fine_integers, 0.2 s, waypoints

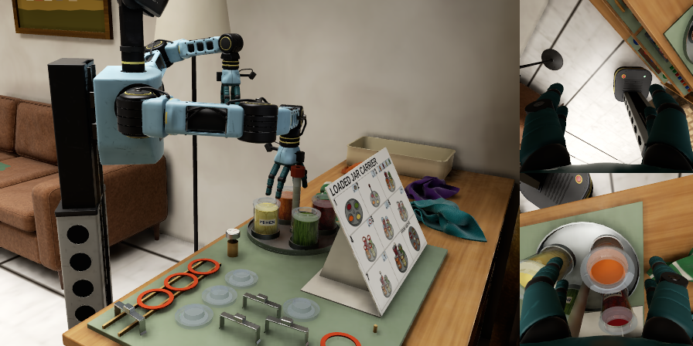R 492 -34 125, 0 0 -100, 79 61 0, 112, tips 19 -66 131, 19 66 131, -19 66 131, -19 -66 131. L 364 325 309, 0 0 -100, 0 -100 0, 112, tips 19 66 131, 19 -66 131, -19 -66 131, -19 66 131. Base. Camera 131 -1351 611, 19 93 -31, 98 -19 3
49222,-3430,12517,13854,28173,54,11170,1853,-6646,13052,1857,6607,13092,-1857,6602,13121,-1857,-6604,13113,36364,32533,30912,31397,-2,-41,11170,1857,6609,13105,1857,-6610,13103,-1857,-6610,13103,-1857,6611,13103,0,0,0

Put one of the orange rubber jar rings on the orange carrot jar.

46314,-5788,16266,13486,28357,32,9621,1853,-5346,13152,1857,5407,13092,-1857,5402,13121,-1857,-5404,13113,36336,32507,30928,31406,-9,-33,11170,1857,6609,13105,1857,-6610,13103,-1857,-6610,13103,-1857,6611,13102,-8,-6,-2
